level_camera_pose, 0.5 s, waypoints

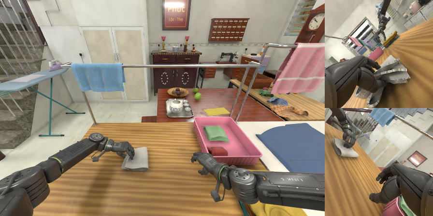R 154 501 310, -19 91 36, -43 -41 81, 36, tips 13 15 105, 18 63 105, 3 63 105, -11 64 102, -23 65 91. L -175 575 409, 49 87 0, -87 49 1, 7, tips 15 -27 104, 24 -47 105, 3 -47 106, -10 -44 102, -23 -42 92. Base. Head 0 32. Camera 1381, 0 53 85, 100 0 0
R538625328481591536457459581036t500500500i500500500m500500500r500500500l500500500 L456644352549587500413549501007t500500500i500500500m500500500r500500500l500500500 B500500500 E500500

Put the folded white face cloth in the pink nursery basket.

R538625328481591536457459581035 L457637352548588501412548497000t502469485i492516493m501512494r500503498l500501500
